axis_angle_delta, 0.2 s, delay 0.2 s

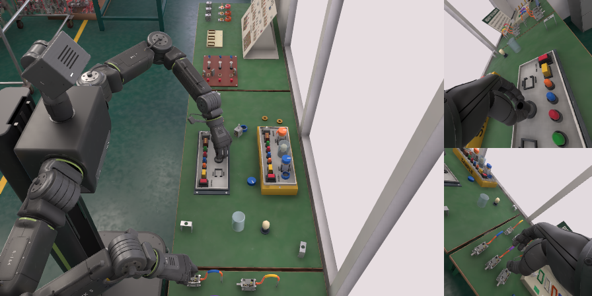R 389 -366 191, 0 0 -100, 97 25 0, 28, tips 12 19 104, 20 59 106, 5 60 105, -8 34 55, -18 33 50. L 483 173 43, 0 0 -100, -50 87 0, 17, tips 12 -24 104, 20 -53 105, 5 -53 105, -8 -35 47, -18 -35 43. Base. Camera 494 -762 1090, 0 68 -74, 100 1 1

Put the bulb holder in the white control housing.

right position: 0.0 0.0 0.0; gripper: 2.9; thumb: 0.0 0.0 0.0; index: 0.0 0.0 0.0; middle: 0.0 0.0 0.0; ring: 0.0 0.0 0.0; little: 0.0 0.0 0.0
left position: -0.3 -0.1 -0.3; rotation: 0.28 0.91 -0.30 0.2; gripper: 0.2; thumb: 0.3 -2.3 -0.8; index: -0.2 1.3 -0.5; middle: 0.0 1.0 -0.4; ring: 0.0 0.0 0.0; little: 0.0 0.0 0.0
base: 0.0 0.0 0.0
